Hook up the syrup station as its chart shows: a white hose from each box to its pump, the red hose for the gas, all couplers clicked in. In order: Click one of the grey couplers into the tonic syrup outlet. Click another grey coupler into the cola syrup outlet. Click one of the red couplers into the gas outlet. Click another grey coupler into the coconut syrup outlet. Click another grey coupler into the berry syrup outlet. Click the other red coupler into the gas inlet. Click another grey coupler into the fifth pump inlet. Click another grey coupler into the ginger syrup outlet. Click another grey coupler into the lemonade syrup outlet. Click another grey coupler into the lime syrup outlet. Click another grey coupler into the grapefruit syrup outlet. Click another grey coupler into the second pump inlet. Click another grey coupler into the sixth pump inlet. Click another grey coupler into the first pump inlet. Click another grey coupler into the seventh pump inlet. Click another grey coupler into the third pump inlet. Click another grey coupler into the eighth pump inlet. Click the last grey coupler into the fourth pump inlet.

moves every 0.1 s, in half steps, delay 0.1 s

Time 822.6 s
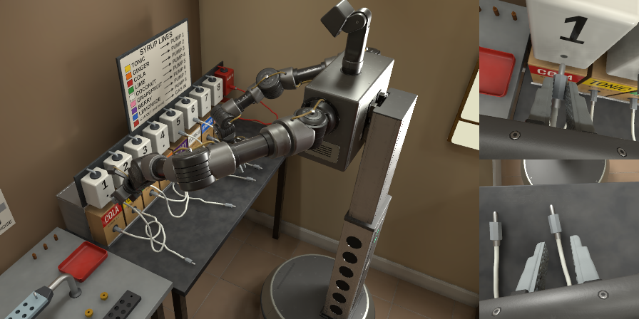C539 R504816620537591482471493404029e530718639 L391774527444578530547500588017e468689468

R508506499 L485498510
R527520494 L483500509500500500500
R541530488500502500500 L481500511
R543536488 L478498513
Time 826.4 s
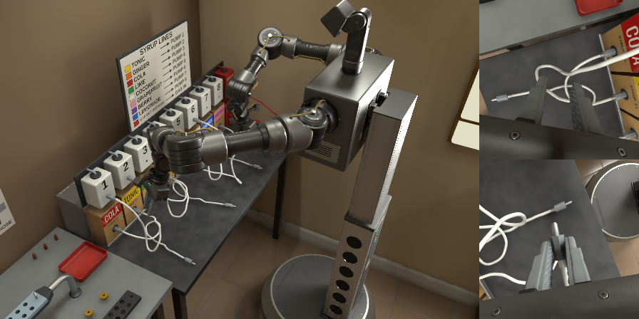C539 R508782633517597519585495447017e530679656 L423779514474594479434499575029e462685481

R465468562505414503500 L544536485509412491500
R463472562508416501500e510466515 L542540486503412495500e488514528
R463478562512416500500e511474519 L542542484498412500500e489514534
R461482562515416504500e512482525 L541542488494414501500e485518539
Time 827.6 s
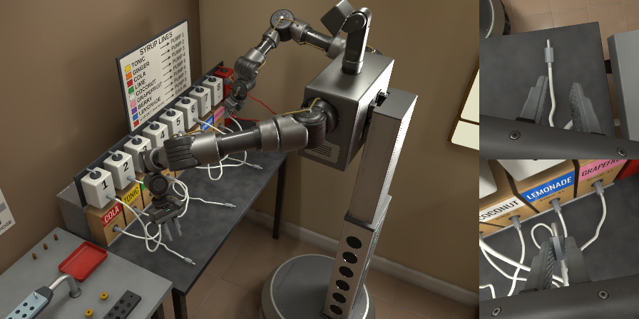C539 R481774671461589525554499584017e546675684 L444806508529591471431499428029e458702498

R427500553 L523572491
R450500530 L511550494502490500500
R473498512 L506526499
hold
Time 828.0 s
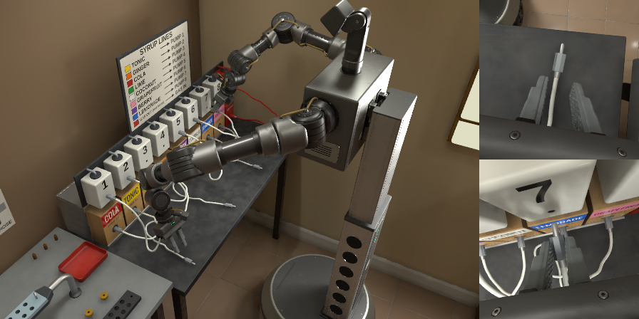C539 R471774678459588523547500588017e546678685 L447816506533591476441500419029e459709498

hold
hold
R502500500500498500500
hold
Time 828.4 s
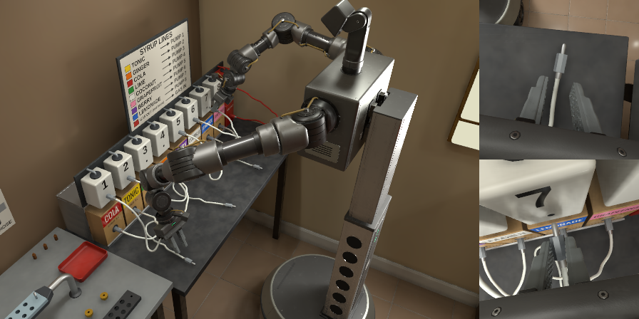C539 R471774678458588522547500588017e546678685 L448816507533591476441500419029e460709498

R500500500
hold
hold
hold
hold
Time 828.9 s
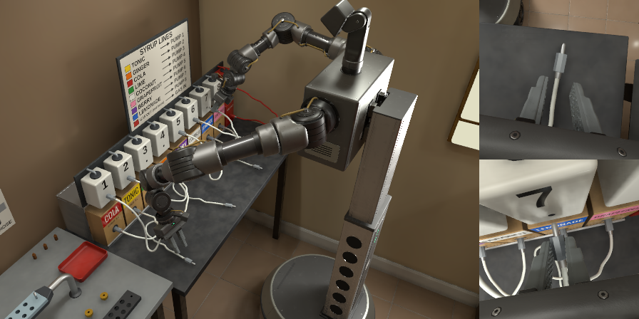C539 R471774678458588522547500588017e546678685 L448816507533591476441500419029e459709498

hold
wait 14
L517512489
R500500500498500498500 L531524477
R498500500494500489500 L538534470498500502500
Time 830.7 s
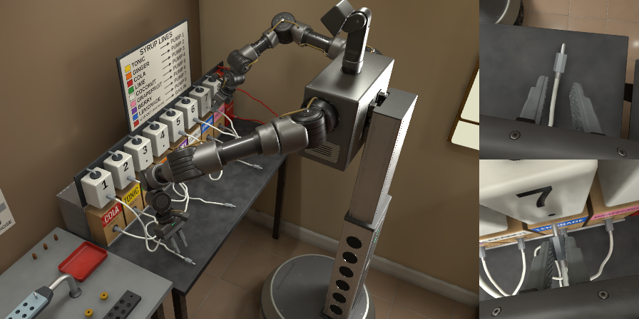C539 R471774678458588522547500588017e546678685 L448817506533591476441500419029e460710497

R494498499489500481500e488516488 L531534475
R492498501489500483500 L520538487
R492500503 L507536495
R491500507 L500528500
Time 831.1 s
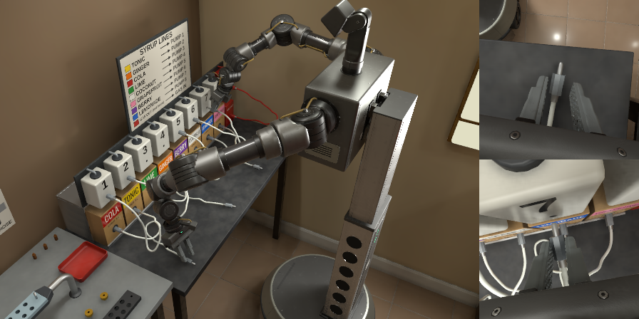C539 R470774678466592517547500588017e545680684 L454823502532591475441499419029e462713493

R489500508 L500518500500500500471
R489498508
R489498506
L500500500
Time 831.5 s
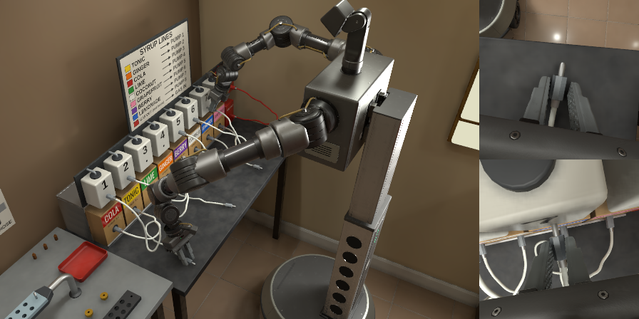C539 R468774679467593517547501588017e544681682 L454828502532591475441499419017e462716495

R494498503
hold
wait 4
R491498505
R485498508
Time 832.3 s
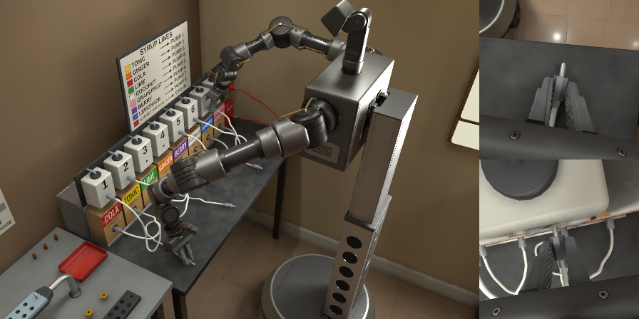C539 R467774680467593517547501588017e543681682 L454828502532591475441499419017e462716495

R481498509
R483498509
R481498511
R479498511
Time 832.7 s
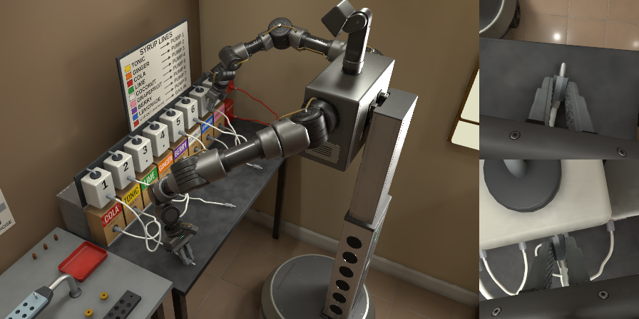C539 R466774681468593516547500588017e542682680 L455827502532591475441499419017e462716495

hold
hold
R496500503
R504498497
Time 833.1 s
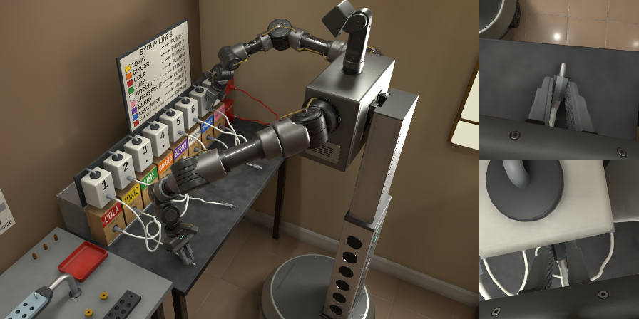C539 R465774681468593516547500588017e541682679 L455827501532591475441499419017e462716495

R506498497
hold
hold
hold
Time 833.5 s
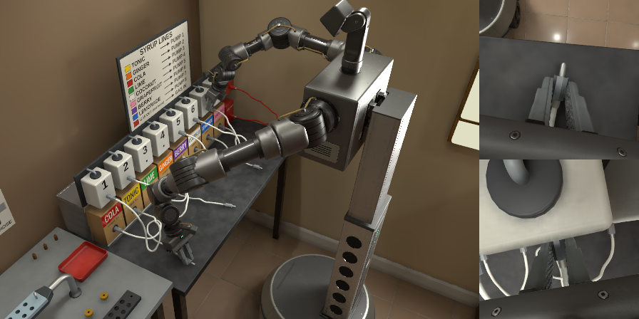C539 R465774681467593517547501588017e542682681 L454828502532591475441499419017e462716494

R503498495500500500515
R505498495500500500512
hold
hold
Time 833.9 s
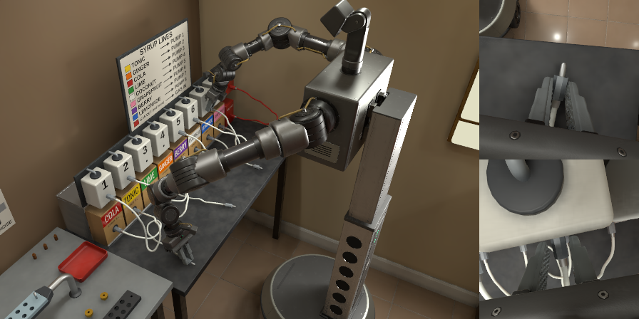C539 R465774680466593517547501588030e543682681 L454828502532591475441499419017e462716495

R506494497 L502488498
R517480491 L501464494
R539472476500504500500 L502428490500506500500e495440464
R568474454500508500500 L504392487500518500500e495420452
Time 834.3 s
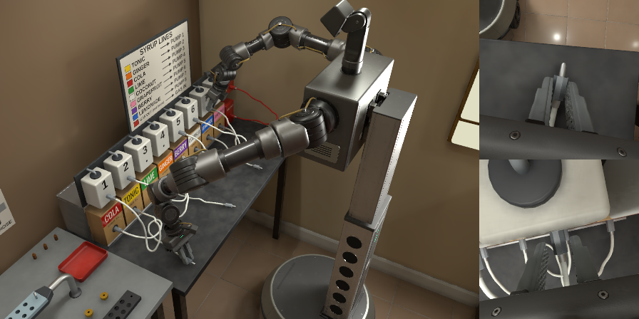C539 R467772680467593517547500588029e544679683 L454824501532591475441499420017e462712491

R585486443500528498500 L503376493502540502500e499408452
R583500443497554496500 L499380504505560503500
R566508452495576493500 L493398519507576505500
R553516460490586489500 L489416534511584506500
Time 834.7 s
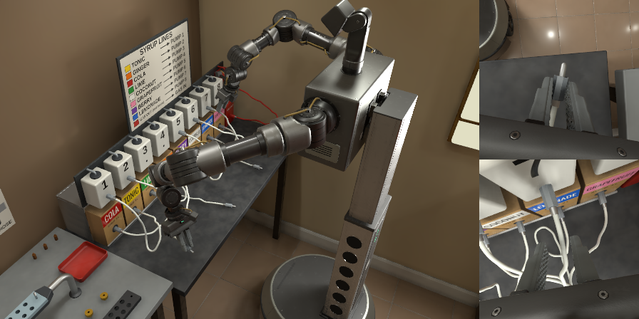C539 R480769671470593522561501579029e546676685 L455804500525592471425499434017e462699484

R545518465486588490500e467510454 L486430544515584508500
R544520467482590490500e471496456 L486440555519584507500
R544518469483590492500e481494468 L485448563519584505500
R542520470481590495500e489496481 L482458571518584501500
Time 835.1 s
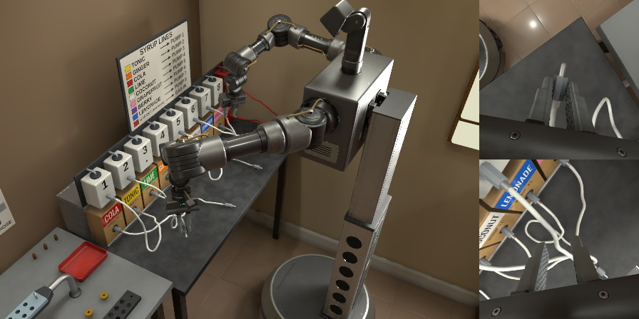C539 R490773663492597525596501527029e539677676 L452789509501596473401499489017e463688479

R542524470484588498500e495510495 L479468578514584500500
R538526472488590500500e501512504 L478474582512586498500
R538530472492590501500e498518500 L476480584508586499500
R538530472498590500500e495516495 L478484582502586500500
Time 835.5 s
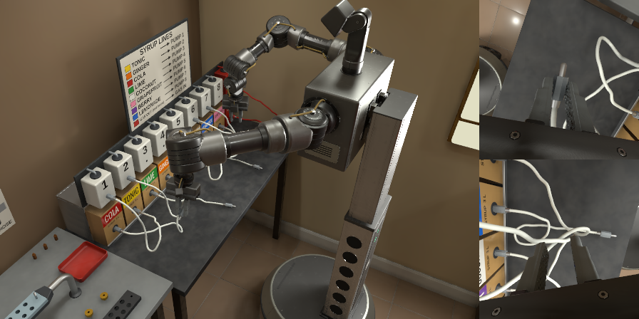C539 R498777658505599516595500470029e539679675 L448783523490598485410498543017e461685483

R538532470503590495500e490520487 L476486582496586503500
R536532470507590493500e485530478 L475486580493586507500e483484561
R534536473510590486500e479530469 L474486581492584511500e485484561
R533536475510588482500e481534466 L472486581492584515500e488484554
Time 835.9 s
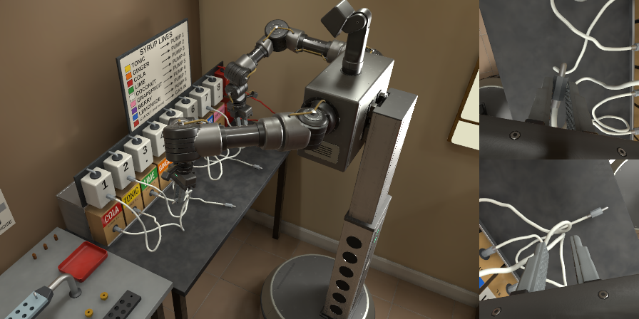C539 R504782653514598513569500427029e537682673 L444781537482598489441498581017e459683492

R531538475509588478500e481536466 L471486577494584517500e490490542
R529536476507588479500e489548477 L469484577496586517500
R531540475503588479500e499554496 L465484578498584516500
R531542475499588482500 L458482583500582512500
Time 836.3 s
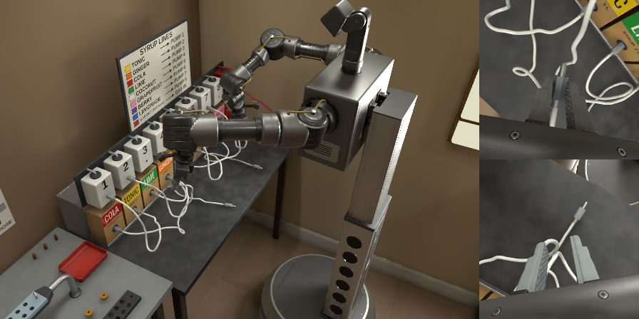C539 R510789648531595505517500401029e534689667 L438778551469595499492499600017e457681501

R531554475498584486500 L445480591501574508500
R532568473499574490500 L427480598503558504500
R529574476497554494500 L422482590502538502500
R520566483498530498500 L429488567
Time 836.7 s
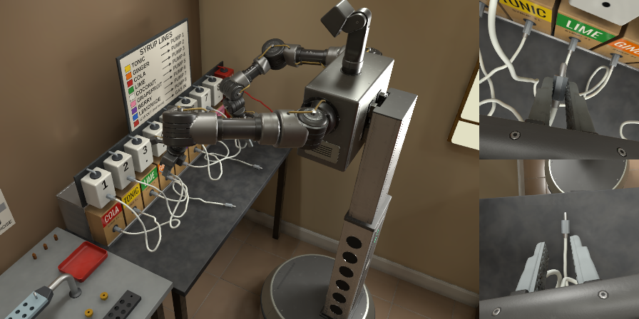C539 R517801642538591483459500409029e539706673 L426775570467593516542500591017e456681507

R511546492 L451492538500506502500
R505522495 L476496516
hold
hold
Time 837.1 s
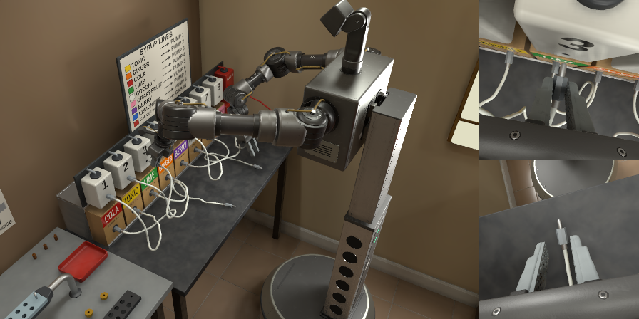C539 R518809641537591479452500412029e540711673 L417774577467593518547500588017e456681512

R500500500
hold
hold
R519528489502502502500
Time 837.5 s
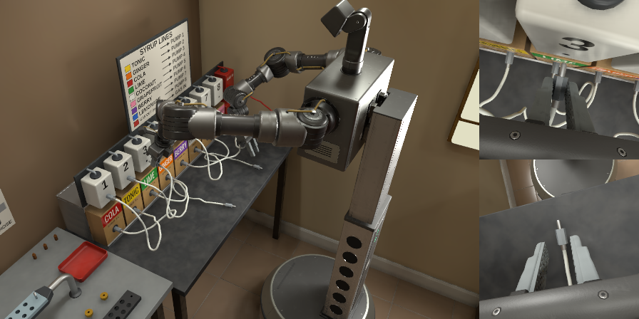C539 R518809641537591479452500412029e540711673 L418773577467593518547500588017e456681512

R536556481505504505500 L500498500
R541574478505504505500 L498500502503500506500e501498494
R525570488503504506500 L495500505505500509500e501498492
R504558499501502504500 L493502505505500509500
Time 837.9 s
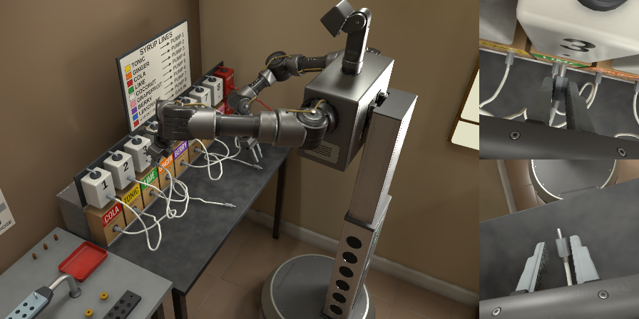C539 R523817638534592481450501413029e543717675 L417773577466592518547500588017e456681512

R489546506 L490502503
R479530509 L490502503
R483520509500500502472 L489500506
R491510507 L489498508
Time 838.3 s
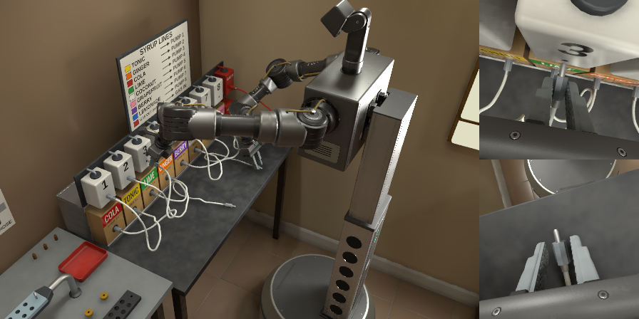C539 R522827639533593481449500414029e543724670 L415774578462590520547500588017e456681512

L489498510
hold
hold
hold
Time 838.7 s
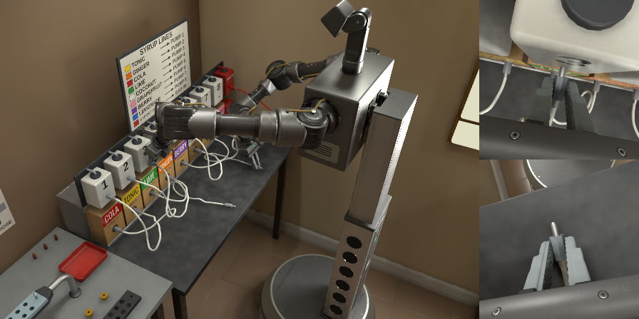C539 R521828639532593481449500414017e543724670 L414774579463591520547500588017e455682513

hold
hold
L491496505
L485496508
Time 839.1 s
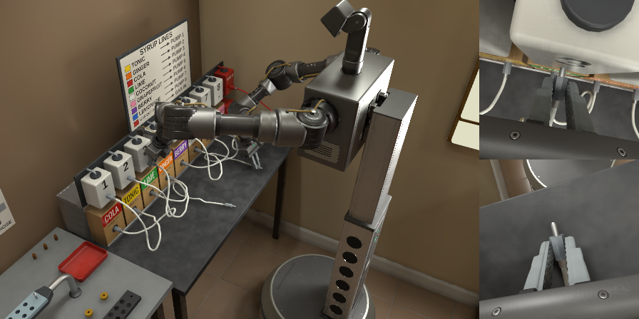C539 R521828639532593481449500414017e543724670 L414774579463591520547500588017e455682514

L481496511
L481496511
L479496511
L477496511
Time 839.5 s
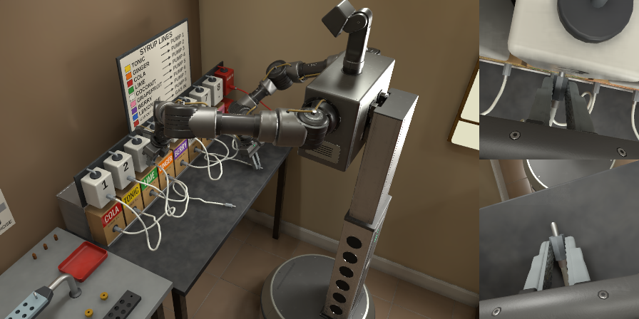C539 R522828639532593481450500414017e543724670 L413774580464591519547500588017e455682515

R498502502500500498500
hold
L494498503
L504498499
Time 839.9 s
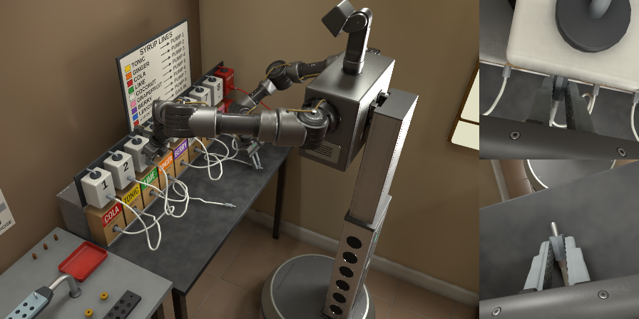C539 R522828639532593481450500414017e543724669 L412774580464591519547500588017e455682516

hold
R498500500 L506498499
hold
hold
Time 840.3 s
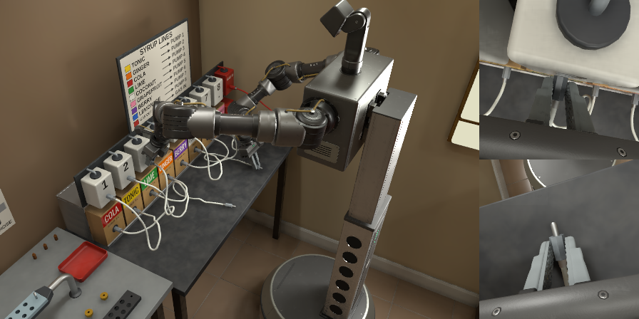C539 R521828640533593481449500414017e543724670 L412774580462590520547500588017e455682515

hold
L504498499500500500515
L504498499500500500512
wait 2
R501488492 L508494497
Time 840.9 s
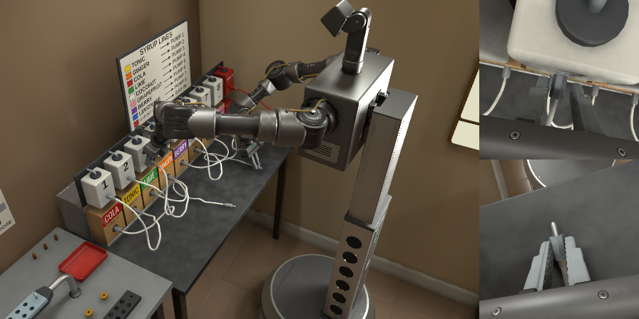C539 R521828639532593481449500414017e543724669 L412774580462590520547500588029e455682514

R503468479 L517484493
R506438461500492500500 L543474490500498500500
R510408442500478500500 L573474485500496500500
R512392431498458500500 L593482484500482500500
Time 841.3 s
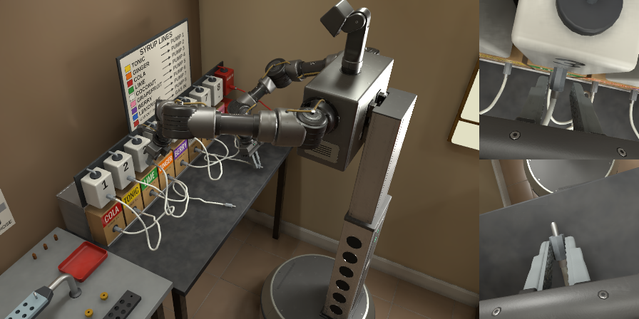C539 R521823636533593482450500413017e543721671 L415772579462590520546500589029e456680512

R511394436496438503500e457420468 L597498484500458500500e498486531
R511406448490424503500e453404454 L585510487500434498500e501492575
R508416460486416504500e459404454 L570516494499422494500e502498599
R510422470480414503500e468414462 L558518497499416490500e507494604
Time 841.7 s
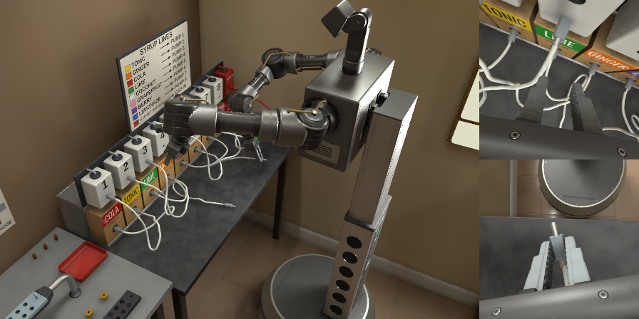C539 R524803624535593492484497401017e536707667 L432770576459590511525499597029e456678516

R511422476476414500500e484424474 L554518496500414486500e513486599
R509424493473416496500e489426483 L552518494500414486500e515482587
R508428515471418492500e497428494 L550518495504416485500e514490567
R504444540470418488500 L548522497504416487500e509506547
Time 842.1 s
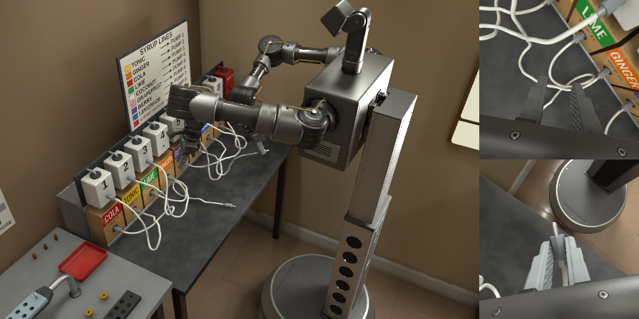C539 R525789620537593499538483409017e532691661 L443773576465593491472499596029e457675533

R497464561471420484500 L546524499506416489500e507506535
R491482574475418479500 L546528499507416491500e507512531
R486492581481416479500 L544528500505416493500e503518522
R482498582487414482500e481488442 L544530498504416497500e506520525
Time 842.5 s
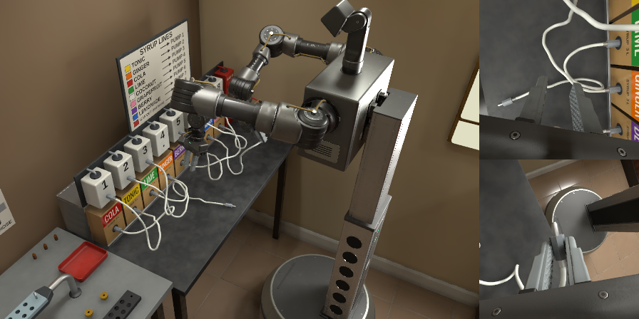C539 R525781632547588505578461451017e530680657 L453778575482596478421500562029e459677542

R480498582494414485500e483488438 L544530498500416500500e506524527
R477500580498412488500e486488447 L542534498494416501500e508536529
R476498582501412494500e493482465 L543534502490416499500e511538535
R472496581502410500500e502484498 L539536502486418500500e512534539
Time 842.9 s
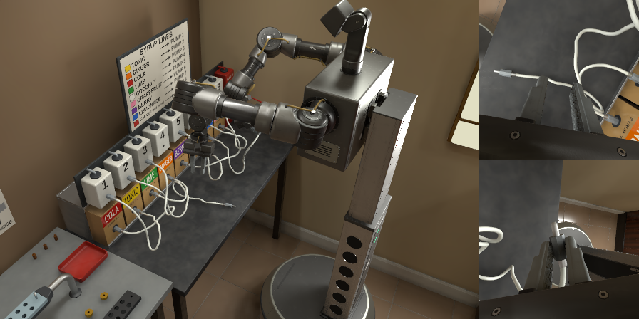C539 R521781647547584528587451500017e528678647 L461784575497596471401500512029e460683547

R468494582503410506500e510478529 L539536502482418499500e512540539
R467494578501410510500e517478550 L537536503481418495500e510550529
R465494578500410514500e527472571 L537536503480418491500e509548523
R459492581496414515500e538476595 L535538501482420488500e506548511
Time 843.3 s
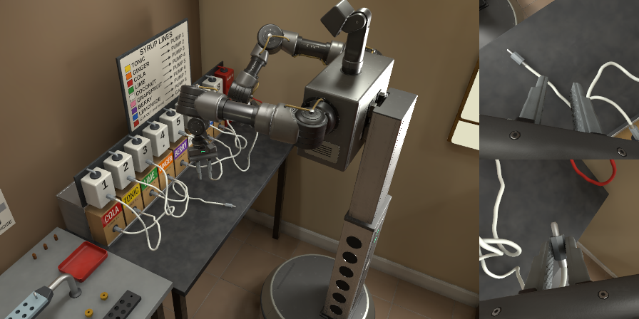C539 R516780660525584548578453542017e529675652 L467790575513592464406500465029e462689552

R451490590492418517500e557484627 L533540501484420488500
R439486606494434515500e569502637 L533544503486418488500
R426484618498456510500e569522625 L533548505490418487500
R415482624503478506500e551534587 L535558505494424489500
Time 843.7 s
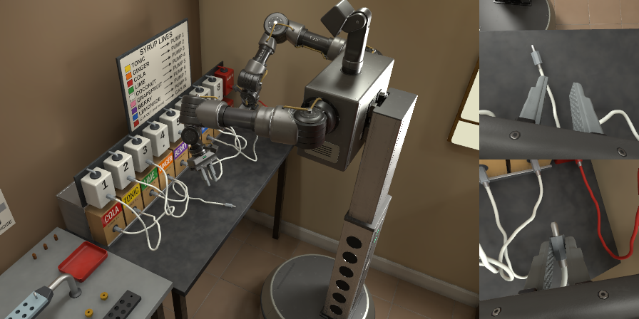C539 R505777680488586549547461579017e541673678 L474799576542586470442499418029e462703550

R408482619e527538549 L535570503497434492500
R413486596504498501500e506536515 L533574501499454496500
R427490567e496538501 L522564501502476498500
R453494539e491530495 L512542502
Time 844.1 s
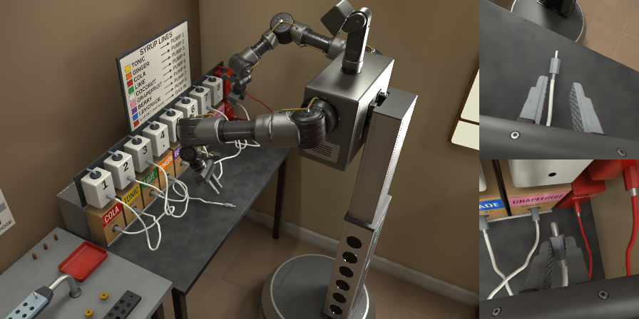C539 R489775700485585550543460581017e544680683 L480812577554583487477499403029e462715541

R479498519e498518500 L506522501e506522501
R495500507
L502500500
hold
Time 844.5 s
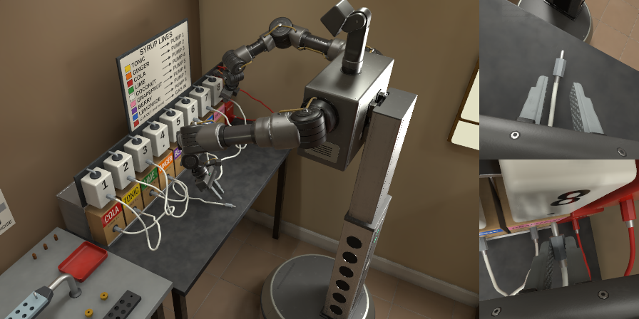C539 R485774704484585551543460581017e544682683 L482816577555583488479500402029e463718541

hold
hold
hold
L500498502
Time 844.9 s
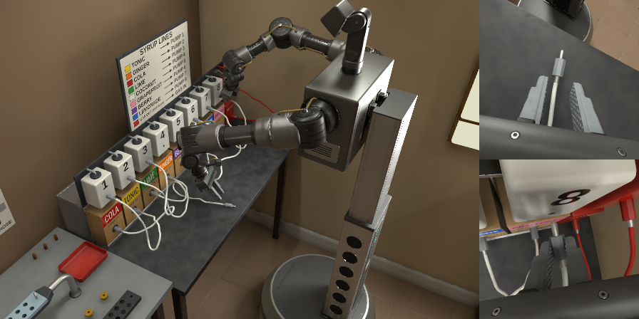C539 R484774704484585551543460581017e544682683 L481816577555583488479500402029e463718541

hold
hold
hold
hold
hold
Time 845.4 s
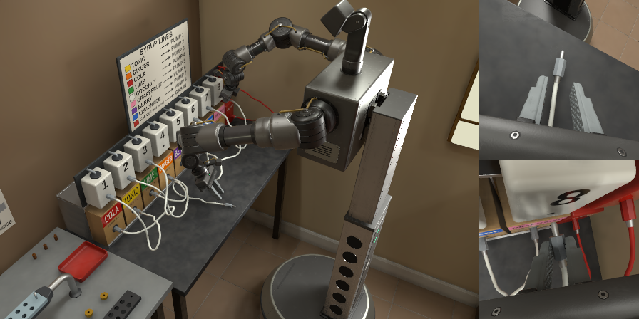C539 R484774704484585551543460581017e544682683 L481816577554583488478500402029e463718542

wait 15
R498502500
R494504503500500498500 L504502499
R492504503 L521512495
R492500503 L539526490500502500500
R490500503 L545534487500504500500
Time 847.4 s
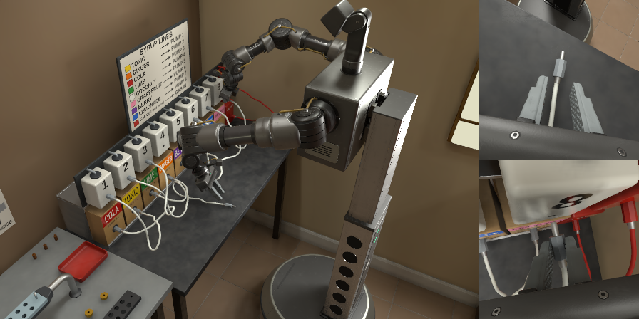C539 R483775704485585551543459581017e543683682 L484817577555583488478500402029e463719540

R490498503 L541538490
R491500505 L523538495
R491500505 L512538498
R493500505 L500530500
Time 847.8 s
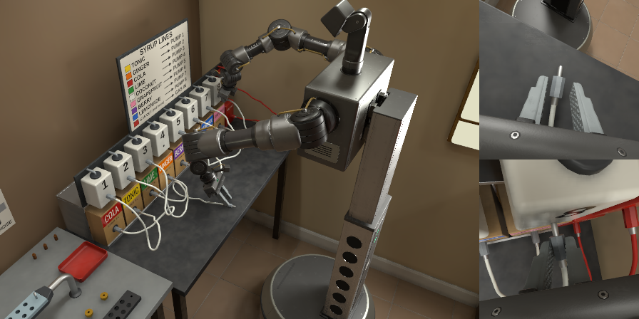C539 R482775705485585551543459581017e542684681 L490823575554583487477500403029e465724540

R492498503 L500520500498500500471
L498510500
R494498501
hold
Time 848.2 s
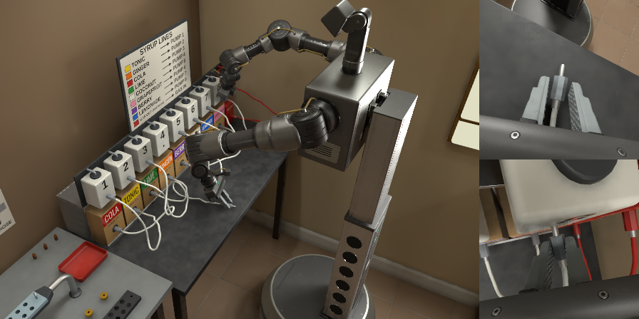C539 R481774705485585551543459581017e542684680 L490827575554583486477499403017e467727542

hold
R496498501
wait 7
L500502498
hold
hold
R490498503
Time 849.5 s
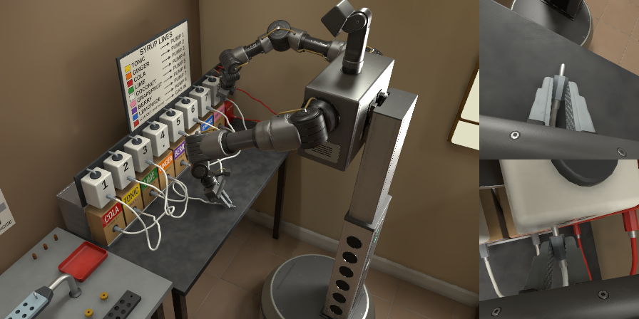C539 R481774705486585550543459581017e542684680 L490827575554583487477499403017e467727542

R485498506
R479498509e497512494
R479498509e498520498 L498502500
R479498509e498516498
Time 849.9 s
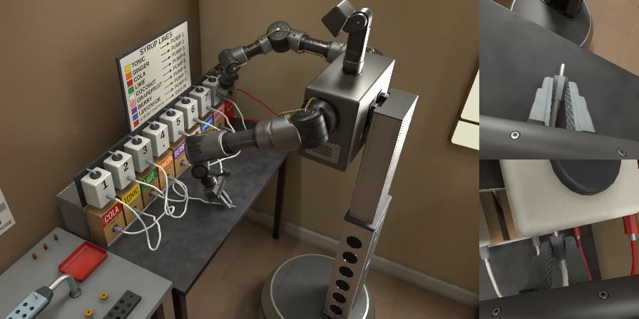C539 R480774706486585550543459581017e541685679 L490827575554583486477499403017e467727542

R477498511e499504496
hold
hold
R492500503
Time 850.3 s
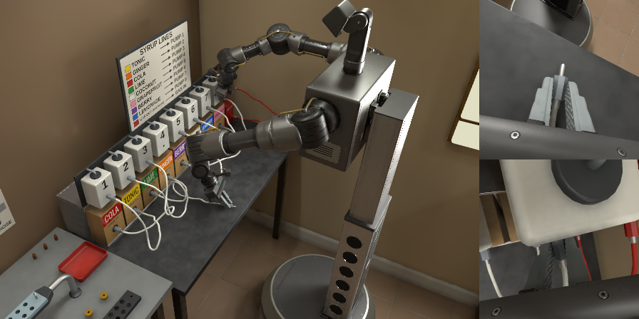C539 R479774706487586550542459581017e540687678 L490827575554583486477499403017e467727542

R502500498
R506500497
hold
hold
